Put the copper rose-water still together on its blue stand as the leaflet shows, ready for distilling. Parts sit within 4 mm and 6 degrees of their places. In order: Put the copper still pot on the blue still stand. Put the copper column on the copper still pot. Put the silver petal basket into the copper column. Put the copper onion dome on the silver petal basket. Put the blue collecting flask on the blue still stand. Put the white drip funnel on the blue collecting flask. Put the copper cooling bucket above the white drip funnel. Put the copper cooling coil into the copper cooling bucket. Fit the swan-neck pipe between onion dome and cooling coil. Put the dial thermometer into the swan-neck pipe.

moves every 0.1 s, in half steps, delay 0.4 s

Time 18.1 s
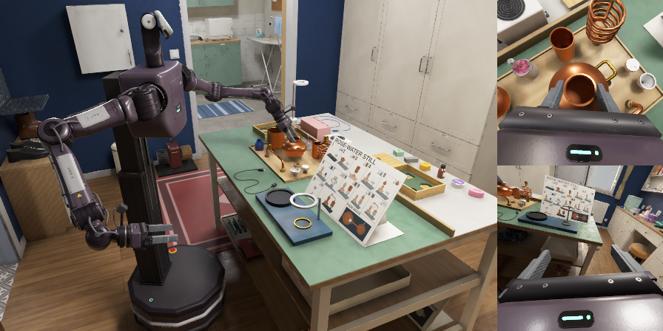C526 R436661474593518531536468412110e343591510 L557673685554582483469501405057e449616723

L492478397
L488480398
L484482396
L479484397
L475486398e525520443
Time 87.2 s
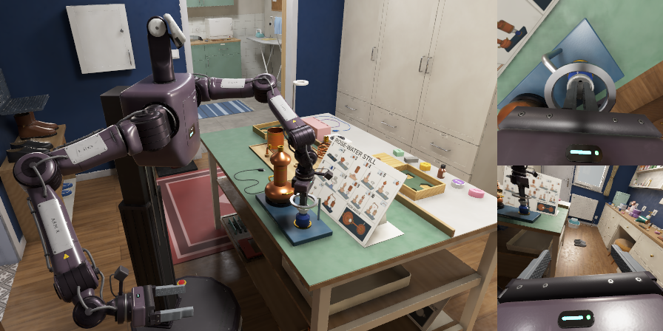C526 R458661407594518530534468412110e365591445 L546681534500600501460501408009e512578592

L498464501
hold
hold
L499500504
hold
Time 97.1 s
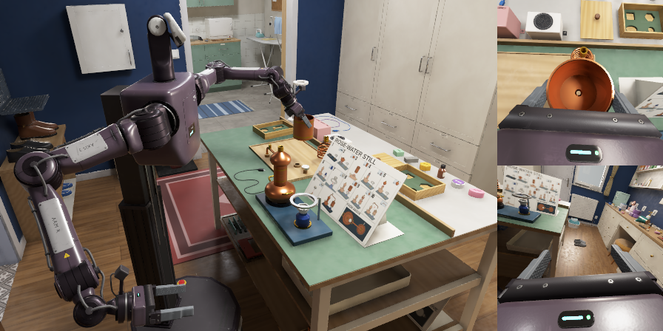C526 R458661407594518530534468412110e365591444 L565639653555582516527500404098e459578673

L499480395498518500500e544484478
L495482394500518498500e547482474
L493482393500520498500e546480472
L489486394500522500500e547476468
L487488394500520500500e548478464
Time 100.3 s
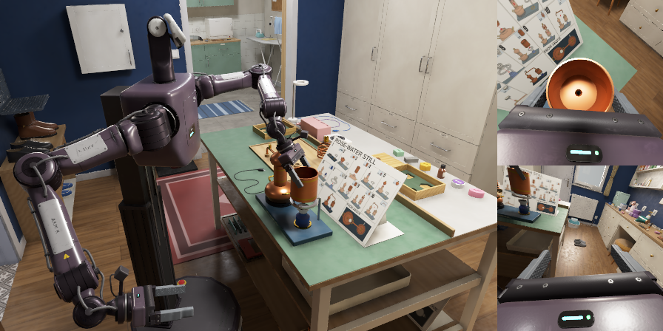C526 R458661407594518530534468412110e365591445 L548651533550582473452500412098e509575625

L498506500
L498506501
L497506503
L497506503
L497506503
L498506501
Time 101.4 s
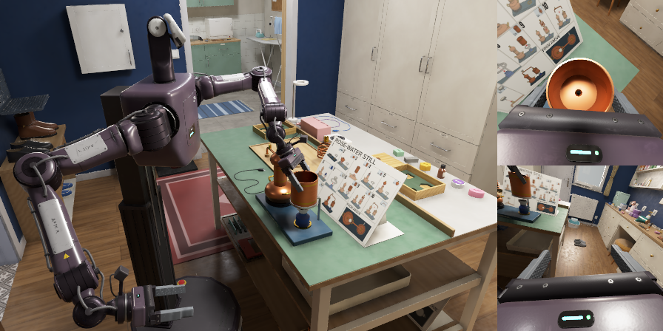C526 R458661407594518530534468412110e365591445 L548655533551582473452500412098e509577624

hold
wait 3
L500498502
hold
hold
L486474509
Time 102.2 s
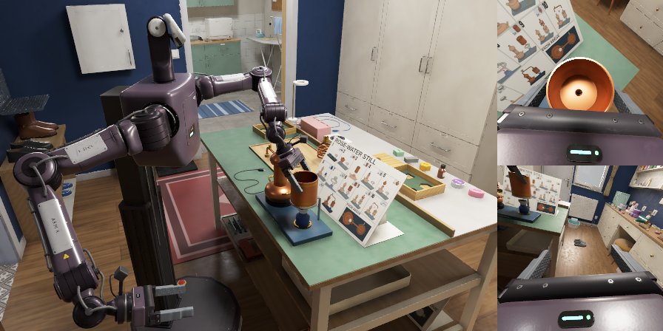C526 R458661407594518530534468412110e365591445 L548655533551582473452500412110e509577624

L475448517
L473432528
L477428542
L497438565500498500500
L520452585500496500500
L535466595499496498500
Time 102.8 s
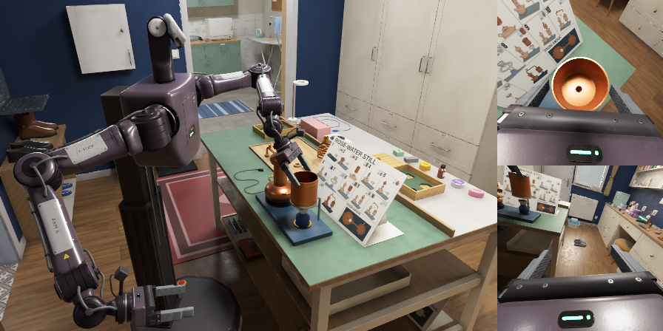C526 R458661407594518530534468412110e365591445 L544646536551582472452500412110e507573628

L538476598499496498500
L542482599
L542486597500496498500e445504559
L540492596499496498500
L538494596499496498500
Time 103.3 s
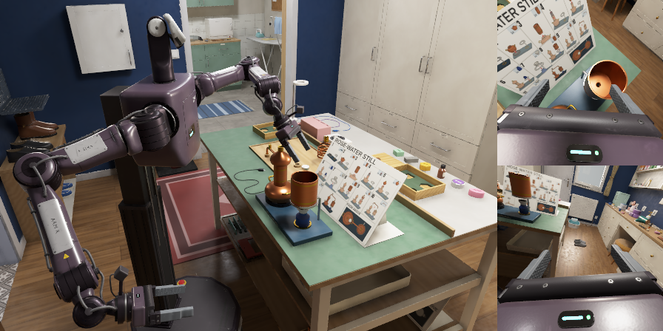C526 R458661407594518530534468412110e365591445 L549633558552581473455500411110e495570648

L537498600
L537502600500496498500
L535504601499494498500
L533504603
L529506602499496498500
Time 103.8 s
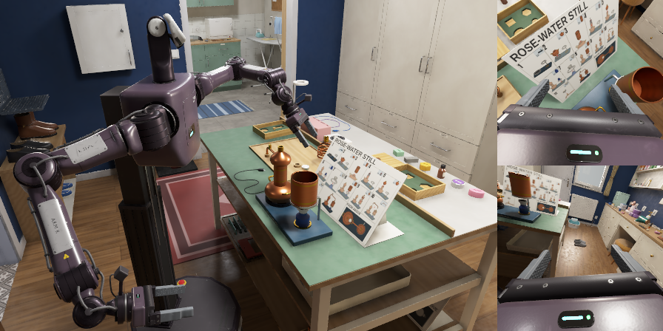C526 R458661407594518530534468412110e365591445 L561631585554580475457500410110e479574663

L527508599
L525510601500496498500
L522512602500494498500
L522514602499494498500
L521516602499496498500e483500504
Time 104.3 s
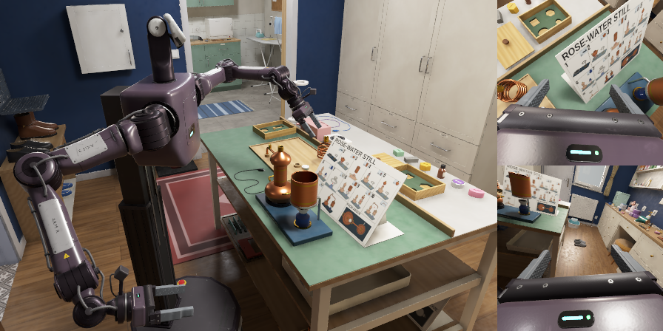C526 R458661407594518530534468412110e365591445 L571633613557579476461500408110e468577669

L519520601499496498500e491500504
L519522601500496498500e498502501
L517530599500496498500
L519532593500496498500
L522544586500496498500
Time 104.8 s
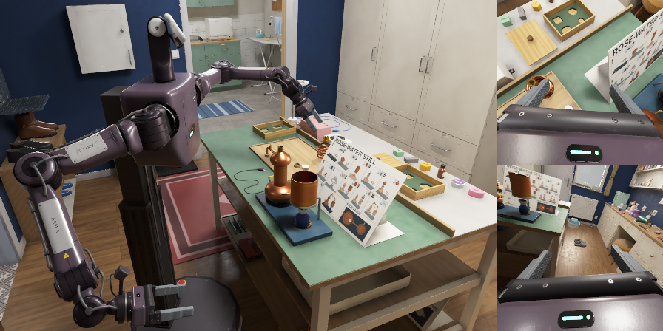C526 R458661407594518530534468412110e365591445 L578638642559577477465499406110e463579671

L526550572
L526548547500498498500
L522538520
L509520504
L500504500500498500500
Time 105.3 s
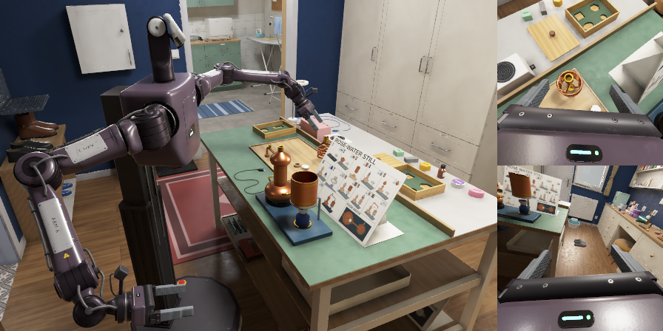C526 R458661407594518530534468412110e365591445 L584649667560577479467500405110e469581669

hold
hold
hold
hold
L499498498
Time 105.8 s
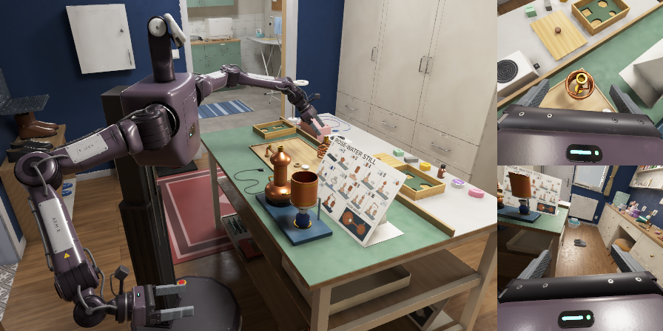C526 R458661407594518530534468412110e365591445 L587655669561577480468500405110e473582667

L499498496
hold
hold
hold
L510518494500500500460
L521538489500500500460
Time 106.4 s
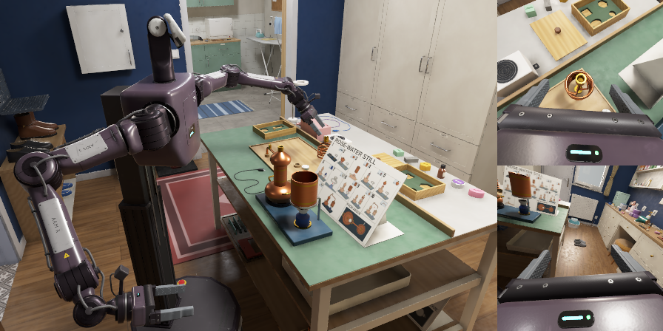C526 R458661407594518530534468412110e365591445 L587655669561577480468500405110e473582667

L526546488500500500460
L525542492
L518534494
L512522495
L505508497
L498500500500500500460
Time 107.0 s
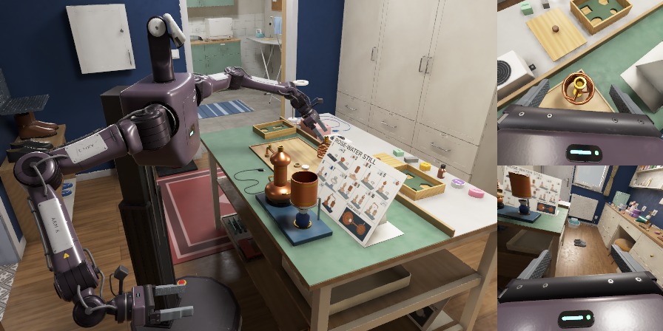C526 R458661407594518530534468412110e365591445 L592663667561577479468500405110e480586662

L496498499500500500468
hold
hold
hold
L498498500500500500460
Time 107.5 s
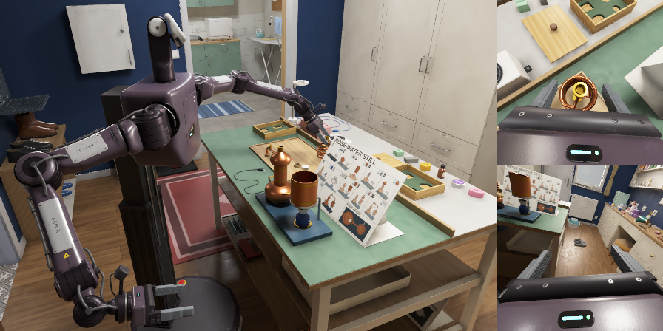C526 R458661407594518530534468412110e365591445 L595667666561577479468500405065e483588661

L498498500500500500460
L498498500500500500471
hold
hold
hold
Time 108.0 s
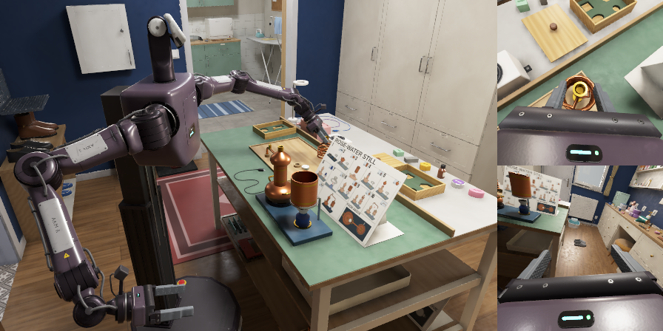C526 R458661407594518530534468412110e365591445 L595667666561577480468500405034e483588660

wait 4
L498498501
hold
hold
hold
L496476501
L496450501
L497420497
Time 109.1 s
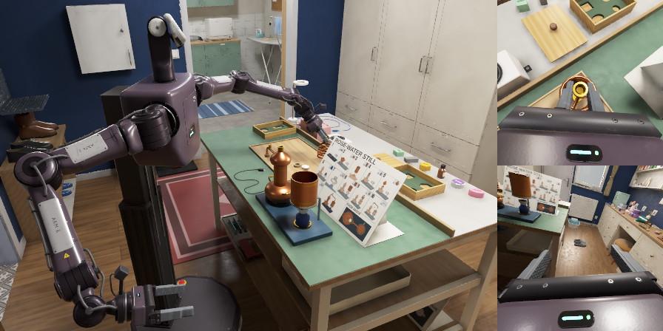C526 R458661407594518530534468412110e365591445 L595667666561577479468499405023e483588660

L494402490
L491396477e480460514
L486398464e476462515
L483406451
L479412441
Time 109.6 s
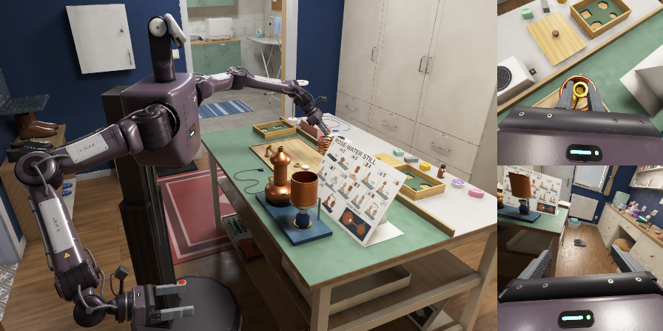C526 R458661407594518530534468412110e365591445 L594652665561577480469500405023e479582663

L475418432
L473426425
L472432419
L469438416
L467442414
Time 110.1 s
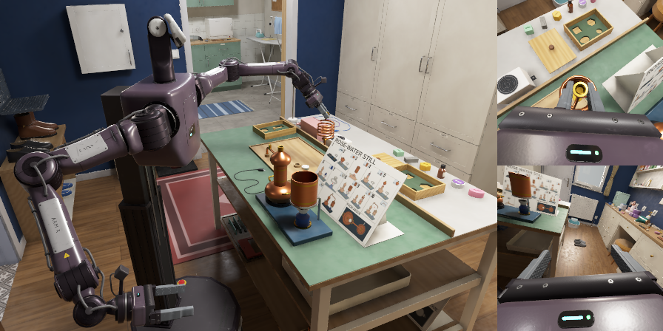C526 R458661407594518530534468412110e365591445 L589628651561577480469500405023e472574667

L468446412
L468452410
L466456409e513478491
L467460408
L465464407
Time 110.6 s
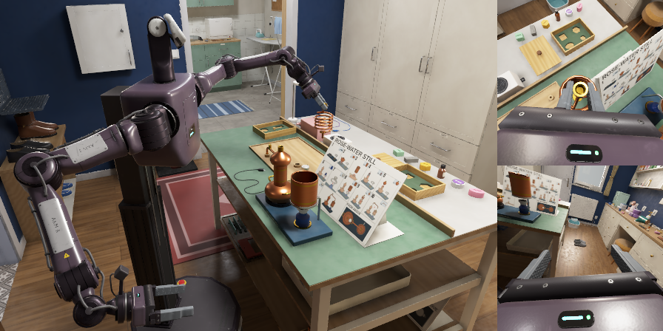C526 R458661407594518530534468412110e365591445 L581612628561577480469500405023e471572668

L465468407
L465470405
L464472405e532466469
L464476405
L463478407
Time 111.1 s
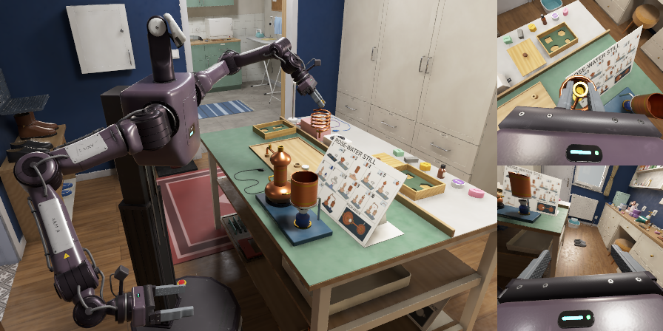C526 R458661407594518530534468412110e365591445 L572602602561577480469500405023e476566663

L464482405e536460453
L464488405e529448447
L464490403e525440440
L464494405e524444434
L462500404e521446429
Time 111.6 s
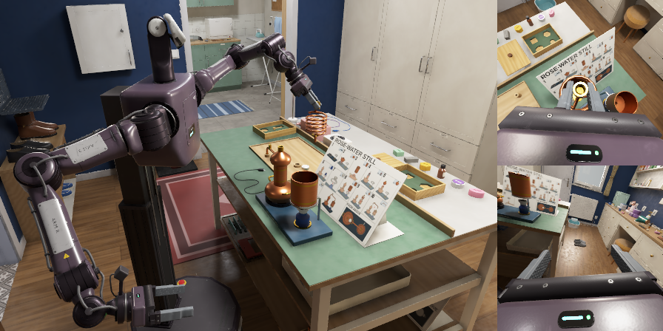C526 R458661407594518530534468412110e365591445 L563596575561577480469500405023e486556653

L463508407e520456425
L464518411e525472422
L469534423498500500500e528490429
L476544439e527500439
L485544468
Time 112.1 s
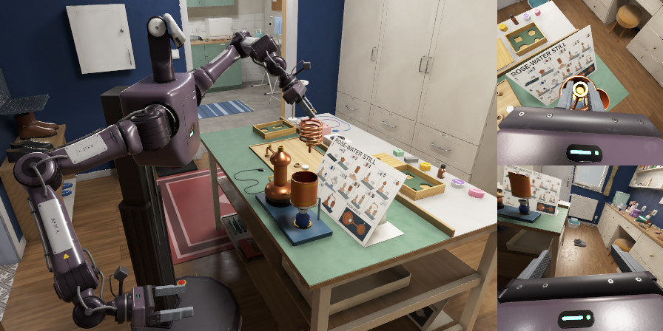C526 R458661407594518530534468412110e365591445 L553596548561577480469500405023e493541633

L492534490
L495518503
hold
hold
hold
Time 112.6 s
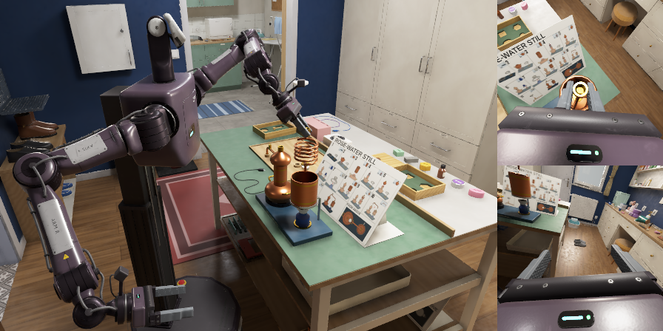C526 R458661407594518530534468412110e365591445 L548607533561577479469499405023e499541620

L498502500
L498508500
L498516500
L498524501
L497540503
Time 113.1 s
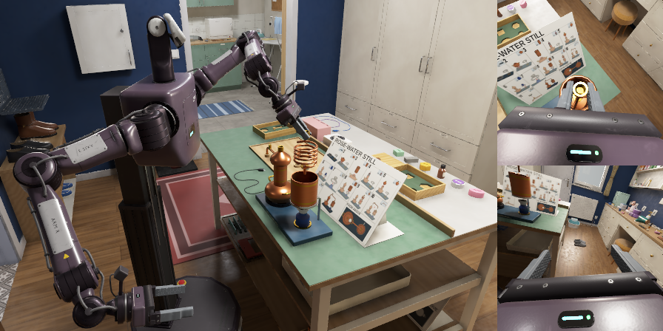C526 R458661407594518530534468412110e365591445 L548608533561577479469499405023e499542620

L497554503
L497562503
L497566503e515526487
L498566501e516528485
L498564501e516528483
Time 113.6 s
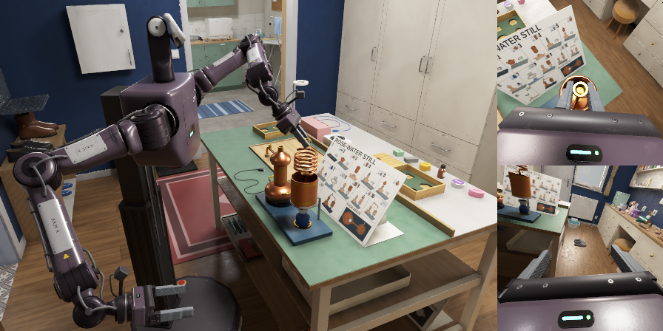C526 R458661407594518530534468412110e365591445 L548618533561577479469499405023e502546619

L497552503
L497538503
L497528503500500500500
L497518503
L497508503
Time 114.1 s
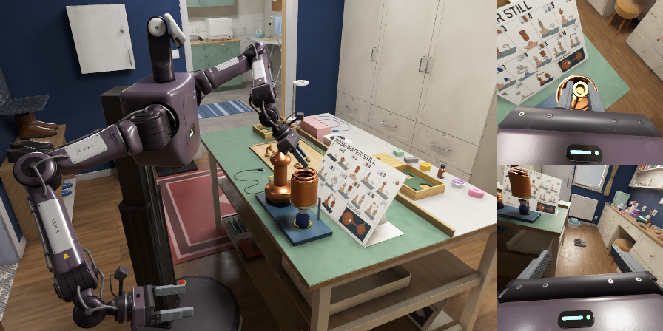C526 R458661407594518530534468412110e365591445 L548636533561577479469499405023e506553616

hold
hold
hold
hold
hold
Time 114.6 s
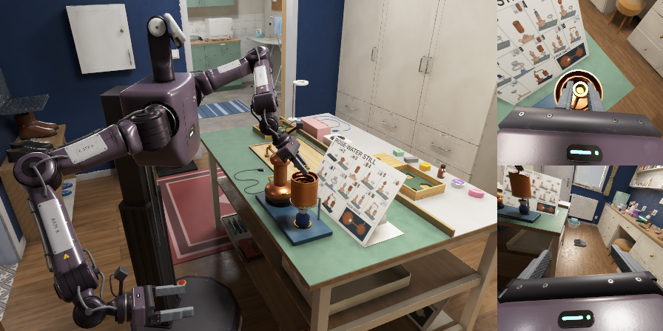C526 R458661407594518530534468412110e365591445 L548642533561577479469499405023e507556615

hold
L499496504
hold
L497498503
hold
L497498503500500500522
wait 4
L498500501
hold
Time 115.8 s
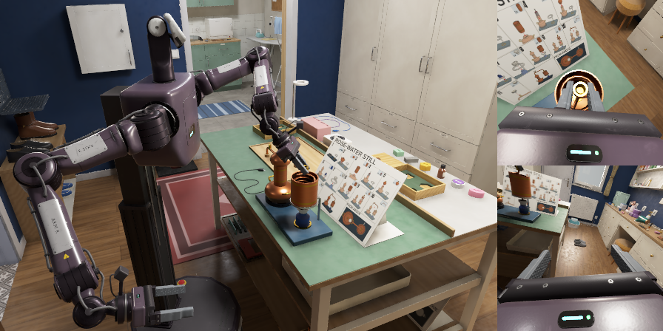C526 R458661407594518530534468412110e365591445 L548641533561577479469499405029e507556615

hold
hold
L484476508
L473452518
L477448542502502500500
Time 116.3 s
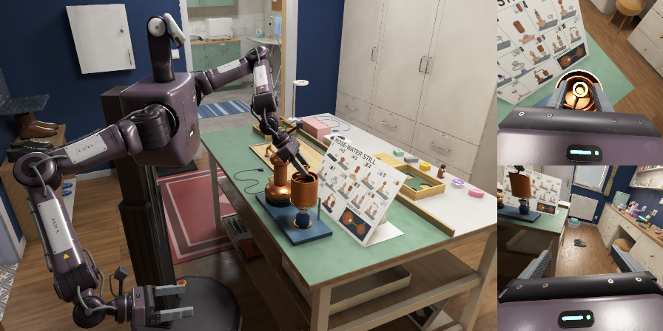C526 R458661407594518530534468412110e365591445 L548641533561577480469500405045e507556615

L488458567503506503500
L503470587505510505500
L515486600508514508500e451508601
L520498604508516508500e444514595
L521502602508516508500
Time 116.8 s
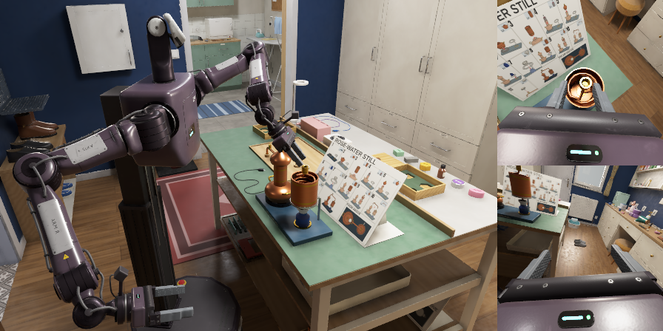C526 R457661407594518530534468412110e365591445 L544632541560578479466501406045e502552626

L519506601511516507500
L517510601511516507500
L514516604511516507500
L511518606511516507500e447526549
L507520607511514507500e449524541
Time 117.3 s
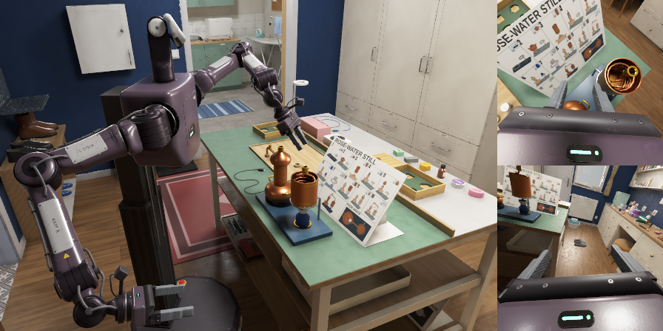C526 R458661407594518530534468412110e365591445 L549631569551583478453505412045e487557652

L504520604511514505500e452528536
L498522602511516505500e453530532
L494524601511516505500
L488528602511516505500
L483528603511516505500
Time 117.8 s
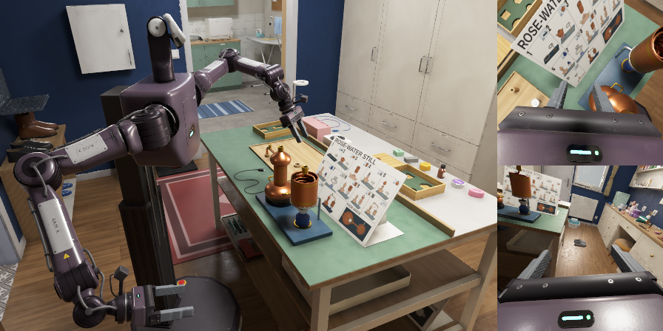C526 R458661407594518530534468412110e365591445 L552636598542588479440510421045e472566666

L477530602512514503500
L472532598514514503500
L469534595514516503500
L465536594512516503500
L461538591512516503500
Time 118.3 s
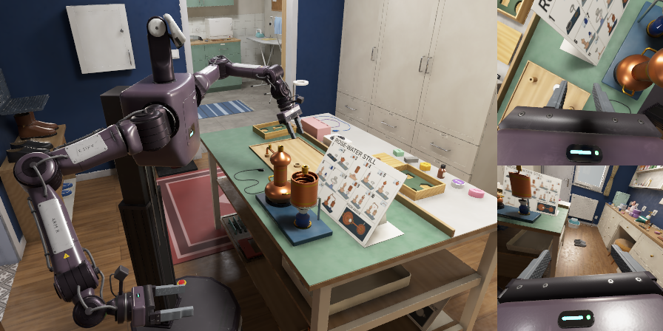C526 R458661407594518530534468412110e365591445 L549644626536592483428515432045e459575672

L459538591514516503500
L456540588514516501500
L453544583512514501500
L452548581512514501500
L454552577512516501500
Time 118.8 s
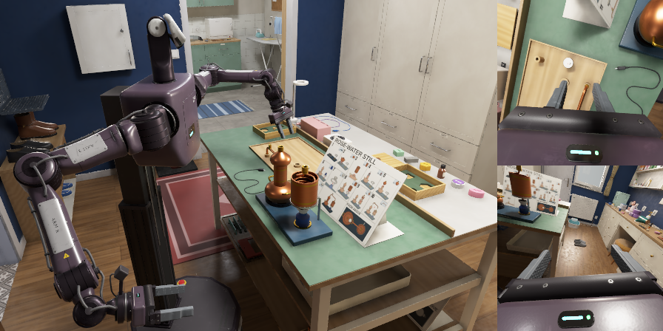C526 R458661407594518530534468412110e365591445 L540654653531595489418520447045e447584675

L460560571511514498500
L466564562509510498500e479490501
L480558540506506499500e500480502
L493544519e512486501
L501522506e510494500
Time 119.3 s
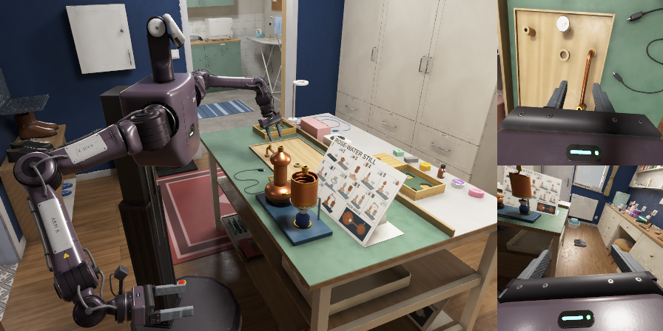C526 R458661407594518530534468412110e365591445 L528669675529596495411525462045e435589675

Le504498501
hold
hold
L498500500
L498500500
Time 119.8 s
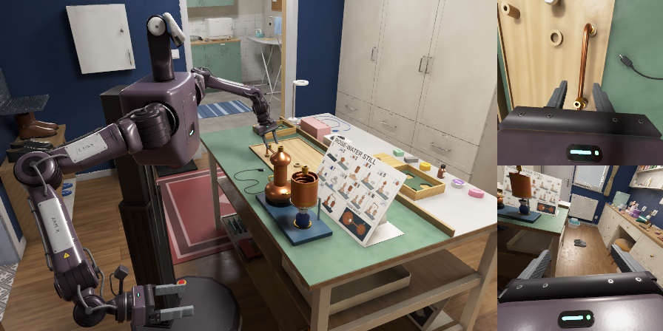C526 R458661407594518530534468412110e365591444 L525679681529596496410526465045e436586676

L500510498
L506528493
L510542492
L511546497
L509542498
